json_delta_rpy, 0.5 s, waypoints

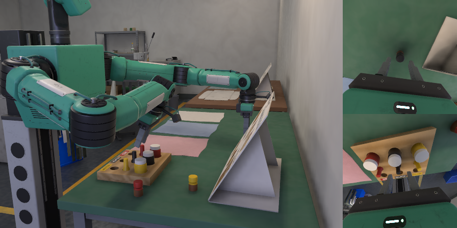R 388 -60 909, -40 1 -92, -1 -100 -1, 42. L 731 296 878, 0 0 -100, -1 -100 0, 51. Base. Camera 803 -1066 1250, -28 94 -22, 96 28 -2

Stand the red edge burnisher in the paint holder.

{"right": {"position": {"x": 39.2, "y": -110.6, "z": -3.3}, "rotation": {"roll": -0.4, "pitch": -15.4, "yaw": 0.0}, "grip": 0.42}, "left": {"position": {"x": 0.0, "y": -0.2, "z": -0.1}, "rotation": {"roll": 0.1, "pitch": 0.0, "yaw": 0.0}, "grip": 0.55}}
